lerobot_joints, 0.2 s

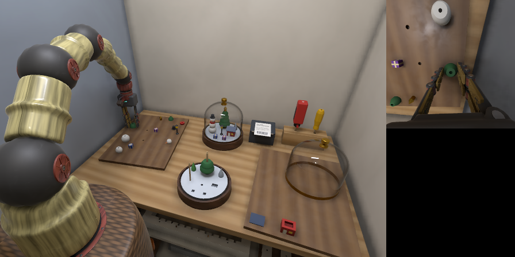R joints -19 53 22 53 0 52 13, 751 254 40, -1 0 -100, -10 99 0, 38. Torso joints 285. Base. Camera -164 -379 668, 81 24 -54, 27 -96 -3
{"j1.pos": -19.3, "j2.pos": 53.4, "j3.pos": 22.0, "j4.pos": 52.7, "j5.pos": 0.1, "j6.pos": 51.9, "j7.pos": 13.4, "grip.pos": 29, "t1.pos": 284.5, "forward.pos": 0.0, "left.pos": 0.0, "turn_left.pos": 0.0}

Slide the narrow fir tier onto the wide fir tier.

{"j1.pos": -18.5, "j2.pos": 48.4, "j3.pos": 22.8, "j4.pos": 56.3, "j5.pos": 0.1, "j6.pos": 52.5, "j7.pos": 12.6, "grip.pos": 21, "t1.pos": 284.7, "forward.pos": 0.0, "left.pos": 0.0, "turn_left.pos": 0.0}
